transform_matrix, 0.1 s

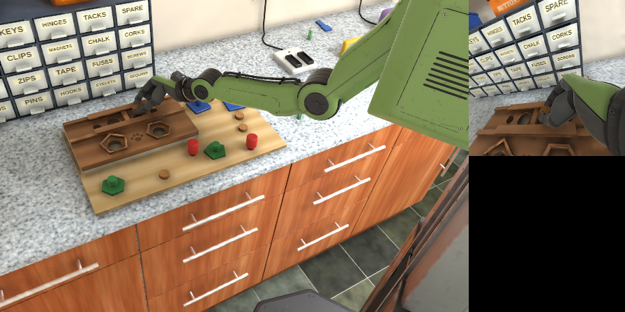R 695 -74 980, 50 58 -64, 75 -66 0, 8, tips 16 31 124, 15 63 125, 7 44 64, -10 42 57. Base. Camera 95 618 1722, 28 -64 -71, -88 -47 8
matrix: 0.423 0.754 0.502 0.695 0.481 -0.656 0.581 -0.074 0.768 -0.004 -0.641 0.980; gripper: 0.008; thumb: 0.016 0.031 0.124; index: 0.015 0.063 0.125; middle: 0.007 0.044 0.064; ring: -0.010 0.042 0.057
base: 0.000 0.000 0.000

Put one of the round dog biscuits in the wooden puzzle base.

matrix: 0.424 0.753 0.503 0.695 0.481 -0.658 0.579 -0.074 0.767 -0.003 -0.641 0.980; gripper: 0.000; thumb: 0.016 0.037 0.123; index: 0.016 0.059 0.124; middle: 0.007 0.045 0.066; ring: -0.010 0.042 0.059
